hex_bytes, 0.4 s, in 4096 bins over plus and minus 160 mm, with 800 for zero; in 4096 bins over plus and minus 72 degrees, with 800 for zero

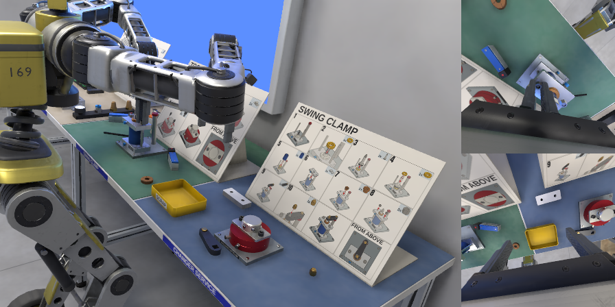R 4 371 1001, 0 100 0, 59 0 -81, 108. L -221 449 1229, -1 100 1, -90 -1 43, 12. Base. Camera 567, 5 40 92, 99 -12 0

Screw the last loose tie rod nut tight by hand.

8008008008008008000548017F4800801805D13FFD800800800
